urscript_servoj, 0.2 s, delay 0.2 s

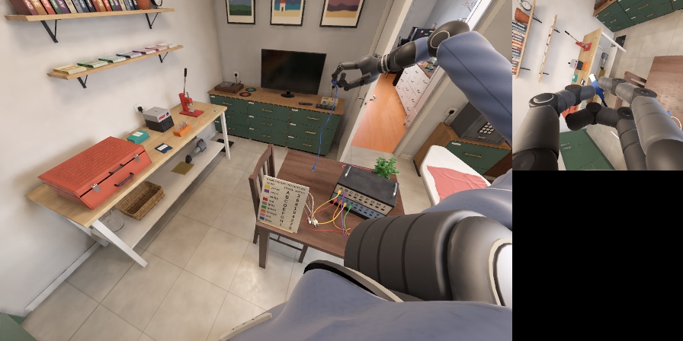R joints 121 103 -95 96 -59 14 -130, 668 -841 1457, 83 21 -51, -35 -52 -78, 0, tips 0 -15 167, 15 9 175, -15 -25 119. Torso joints 914. Base. Camera 122 -57 1734, 61 -39 -69, -54 -84 -1
servoj([2.1098, 1.7999, -1.6563, 1.6745, -1.0331, 0.2516, -2.2613])
rq_move(255)
set_thumb([0.000, -0.015, 0.167])
set_index([0.015, 0.009, 0.175])
set_middle([-0.015, -0.025, 0.119])
set_torso([0.914])
set_base([0.000, 0.000, 0.0000])

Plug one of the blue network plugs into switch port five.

servoj([2.1386, 1.8412, -1.6577, 1.8440, -1.0203, 0.2375, -2.1897])
set_thumb([0.000, -0.007, 0.163])
set_index([0.015, -0.002, 0.170])
set_torso([0.915])
